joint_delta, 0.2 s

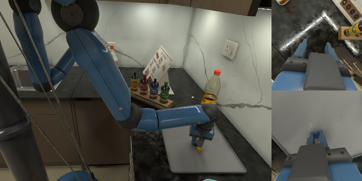R joints 36 17 79 14 -90 -66, 502 -458 23, 22 13 -97, 51 -86 0, 20. L joints 19 -7 130 12 -87 -16, 480 308 183, 62 0 -79, 0 -100 0, 64. Torso joints 776. Base. Camera -138 -650 616, 63 61 -48, 71 -70 5

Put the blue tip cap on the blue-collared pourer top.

R486495554499456525494 L501500500501500499500 B500500500
